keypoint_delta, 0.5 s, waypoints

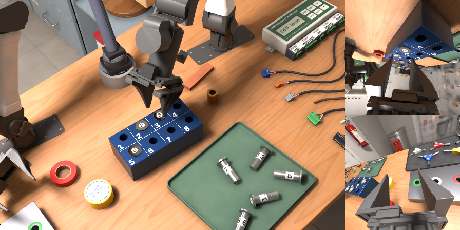R -365 780 426, 80 20 -56, -59 18 -78, 75. L -93 812 652, -34 79 -51, 83 0 -56, 45. Camera 907, -6 79 61, 100 7 0

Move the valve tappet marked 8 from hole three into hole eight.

R500500500 L504500507498500499498500500
